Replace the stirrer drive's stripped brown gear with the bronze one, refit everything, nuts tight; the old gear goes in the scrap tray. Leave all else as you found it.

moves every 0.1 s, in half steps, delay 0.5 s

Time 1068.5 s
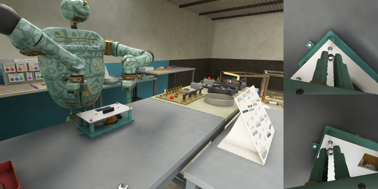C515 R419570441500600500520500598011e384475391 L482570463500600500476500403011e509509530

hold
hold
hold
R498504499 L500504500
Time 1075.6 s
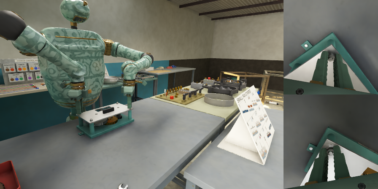C515 R419577441500600500503500600012e387479392 L482577463500600501493501400012e508511530

R501500503501620498500 L500500500499618502500e495522506
R501500503501622498500 L500500500499620502500
R501500503501622498500 L500500500499622502500
R501500503501622498500 L500500500499622502500
R501500503501624498500 L500500500499624502500
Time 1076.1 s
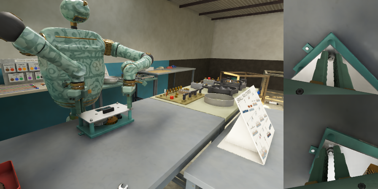C515 R419577441500600500535500594012e385482390 L482577463500600501461501408012e508512530

R501500503501622498500 L500500500499622502500
R501500503500622496500 L500500500500620500500e493522506
R501500503500624496500 L500500500500622500500
R501502503499624497500 L500500500500622500500
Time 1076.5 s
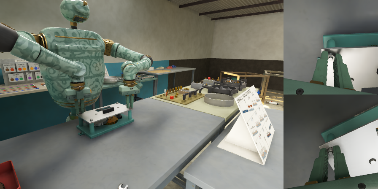C515 R419577441499600500597501523012e381491388 L482577463500600501402500481012e507516531

R501502503499622497500 L500500500500622500500
R501502503499620497500 L500500500500620500500
R502502501499622497500 L500500500500622500500e491520500
R502502501498622499500 L500500500501622498500
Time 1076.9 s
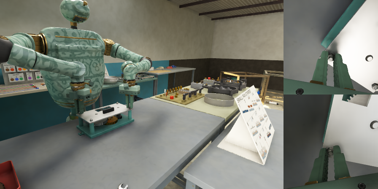C515 R419577441499600500586501450012e376500387 L482577463500600500416500554012e506520532

R502502501498622499500 L500500500501620498500
R502502501498624499500 L499500502501620498500
R502502501498622499500 L499500502501620498500e489520499
R502502501498624499500 L499500502501622498500
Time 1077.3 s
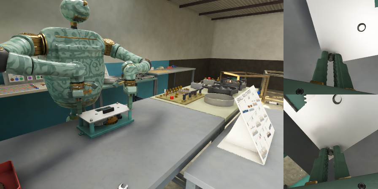C515 R419577441500600501506501400011e371509387 L482577463499600500499500600012e504523533

R502502501498622499500e494526508 L499500502501622498500
R500502500498624499500e500510504 L499500502501622498500
R500502500498624499500e502502501 L499500502501622498500
R500502500498622499500e502500501 L499500502499622497500
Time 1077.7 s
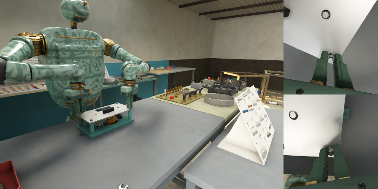C515 R419577441500600501435501424011e368517389 L482577463499600500568501573012e503527533

R500502500498616499500 L499500502499614497500
R500502500498574499500e498510504 L502500501501572498500
R500502500498528499514 L502500501500528500513
hold
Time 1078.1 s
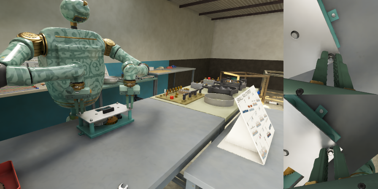C515 R419577441500600501401500511011e367520390 L481577463499600500599501484012e501530533

hold
hold
hold
hold
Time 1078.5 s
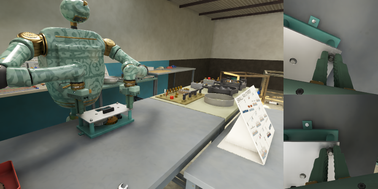C515 R419577441500600501415500552011e367522391 L482577463499600500583501444025e500532533

hold
L497498501
R499498502500494500500 L497498501500492500500
R499498502500452500500 L499500502500452500500
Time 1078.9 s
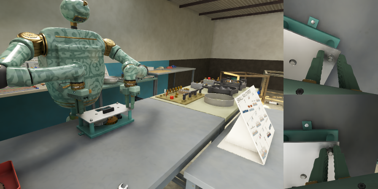C515 R419577441500600500415500552025e367522391 L482577463499600500583501444025e500532533

R500500500500408500500 L500500500500406500500e506490501
R500500500500384500500 L500498500500384500500
R500498500499380502500 L500498500500380500500
R500498500499380502500 L500498500500380500500
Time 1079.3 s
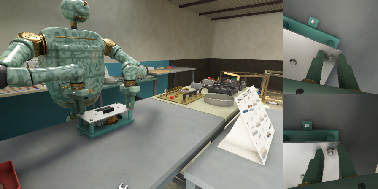C515 R419577441500600500414500551025e367522391 L481577463499600500584501445025e500532533

R500498500502380501500 L499500502500378500500e506488501
R500498500502380501500 L499500502500380500500
R500498500500380500500 L499500502500380500500
R499500502500380500500 L500498500500380500500
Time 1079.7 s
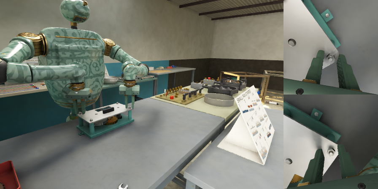C515 R419577441500600500402500479025e370514389 L482577463499600500599500517025e502529533

R499500502500378500500 L500498500500378500500
R500498500500380500500 L498500499500380500500
R500498500500380500500 L498498499500378500500e505488498
R500498500499380502500 L499498502500380500500
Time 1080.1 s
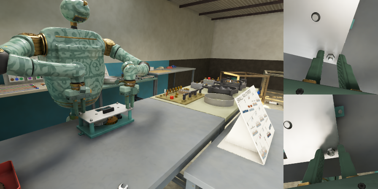C515 R419577441500600500453500412025e373506387 L482577463500600500550500586025e503526533

R499498502499380502500e526452506 L499500502500380500500
R499498502500380500500 L500500500500380500500
R499498502502378501500 L500498500499378502500
R500498500501380503500 L499498502499378502500
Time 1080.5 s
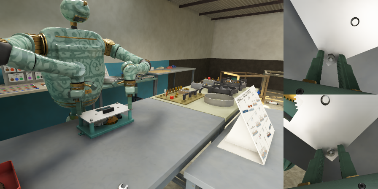C515 R419577441500600500538500408025e377498387 L481577463500600500465500594025e505522532

R502500501499380502500 L499498502500380500500
R502500501500380500500 L500500500500380500500
R500498500500380500500e518466513 L498498499500380500500e504490497
R498498499500380500500e513476510 L499500502499380502500
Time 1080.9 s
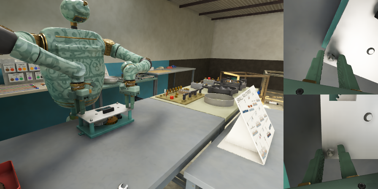C515 R419577441500600500598500481025e382488389 L482577463500600500403500524025e506519532

R497498501500378500500e505490504 L497498501499378502500
R499498502499378502500e502500501 L500498500500378500500
R500500500499388502475e502504501 L498500499500388500475
R500500500500428500500 L500498500500428500500
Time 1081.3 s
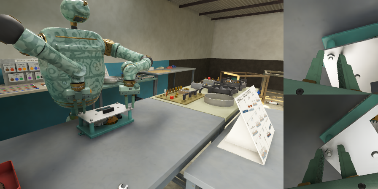C515 R419577441500600500585500553025e387480391 L482577463500600500413500450025e507516531

R499500502500472500500 L499500502500472500500
hold
hold
L500498500499500502500
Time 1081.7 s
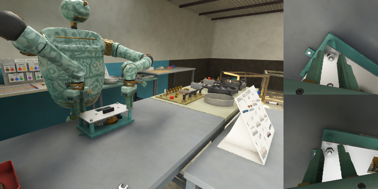C515 R419577441500600500508500600012e387479392 L482577463500600500488500401012e508513530

hold
hold
R499500502500550500500 L500498500500548500500
R499500502500598500500 L500498500500598500500
R499500502501622498500 L500500500500620500500
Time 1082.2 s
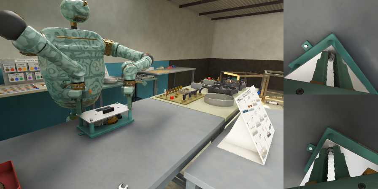C515 R419577441500600500503500600012e388479392 L482577463500600500493500400012e508512530

R498500504501624498500 L500500500500622500500
R500500504501622498500 L500500500499620502500
R500500504501622498500 L500500500499620502500
R500500504501624498500 L500500500499620502500e493522506
R500500504501622498500 L500500500499620502500
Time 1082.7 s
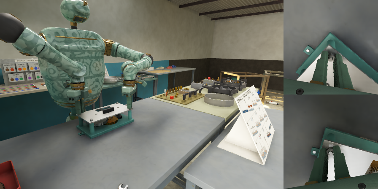C515 R419577441500600500554501584012e384484390 L482577463500600501442501419012e508514530

R502500505502622496500 L500500500499622502500
R502500505502622496500 L500500500500620500500
R503500504500624496500 L500500500500622500500
R503500504499624497500 L500500500500622500500e493520501
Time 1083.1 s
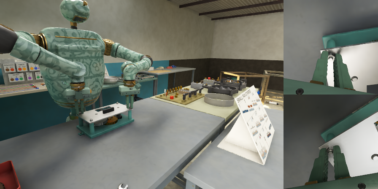C515 R419577441499600499599501513012e380493388 L482577463500600501400500492012e507517531

R503500504499624497500 L500500500500620500500
R503500504499624497500 L500500500502622501500
R504502502499622497500 L500500500503620499500
R504502502499624497500 L500500500501620498500e489520499
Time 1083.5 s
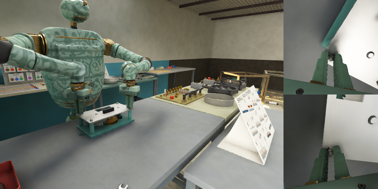C515 R419577441499600500574501433012e375502387 L482578463500600500430500571012e506520532

R504502502497626496500 L499500502501622498500
R504502502497624496500 L499500502501622498500
R503502499499622497500 L499500502501620498500
R503502499499624497500e489528508 L499500502501620498500
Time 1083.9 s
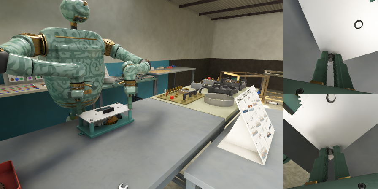C515 R418577441499600501497501400011e371511388 L482578463499600500509500600012e504524533

R503502499499624497500e496510505 L499500502501620498500e488520501
R501502498499622497500e499502502 L499500502499620497500
R501502498498626499500e500500500 L499500502499622497500
R501502498498616499500 L502500501499614497500
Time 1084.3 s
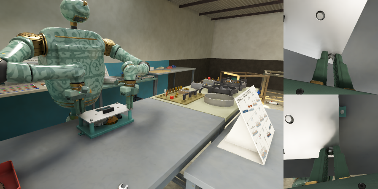C515 R419577441499600500428500431012e368519390 L481578463499600500576501565012e502528533

R499502497498574499500 L502500501499572497500
R499502497498532499513 L502500501499528497513
hold
L499498502498500499500
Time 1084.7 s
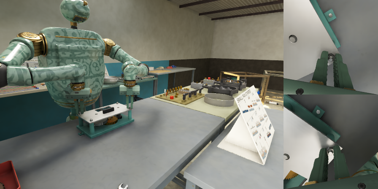C515 R419577441499600501402499522012e367520390 L481578463499600501596501473012e500531533

hold
R499498502498492499500 L500498500500492500500
R499498502500454500500e511476492 L500500500500452500500
R500498500500412500500 L498500499500410500500
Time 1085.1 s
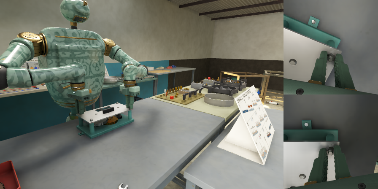C515 R419577441500600501415499552025e366523391 L482578463500600501583501444025e499533533

R500498500500390500500 L500498500500390500500
R500498500500384500500 L499498502500384500500e506486501
R500500500500384500500 L499498502498384499500
R500500500500384500500 L497500501500384500500
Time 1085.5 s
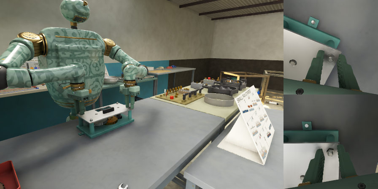C515 R419577441500600500409500541025e367521390 L482578463500600500590501455025e500532533

R499498502499386502500 L500500500500386500500
R500498500499384502500 L500498500500384500500
R500498500502384501500 L500498500500384500500
R499498502502384501500 L500498500500384500500e505490498
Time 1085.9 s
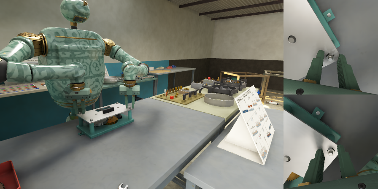C515 R419577441500600500408500461025e370512388 L481578463500600500594500535025e502529533

R499498502500384500500 L499500502500384500500
R502500501500384500500 L497500501500384500500
R502498501500384500500 L500498500500384500500
R500498500500384500500e522452504 L500498500500384500500
